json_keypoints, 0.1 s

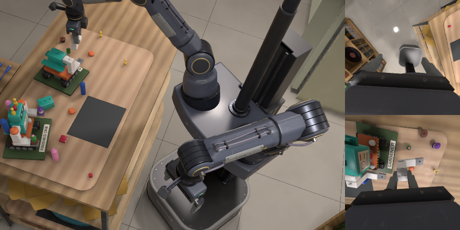R 343 -626 997, 0 1 -100, -70 -71 0, 25. L 475 198 1190, 0 0 -100, 0 -100 0, 110. Base. Camera 860 433 2237, -42 -36 -83, -79 60 13
{"right": {"points": [343.4, -626.6, 1116.6, 358.9, -609.4, 996.7, 327.0, -641.8, 996.6]}, "left": {"points": [475.2, 198.0, 1309.9, 475.0, 133.0, 1189.8, 475.1, 263.0, 1189.9]}, "base": [0.0, 0.0, 0.000]}

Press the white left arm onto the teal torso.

{"right": {"points": [384.7, -661.4, 1133.1, 392.2, -654.7, 1013.1, 377.0, -667.7, 1013.1]}, "left": {"points": [475.0, 197.8, 1309.9, 474.9, 132.8, 1189.9, 474.9, 262.8, 1189.9]}, "base": [0.1, -0.1, 0.000]}
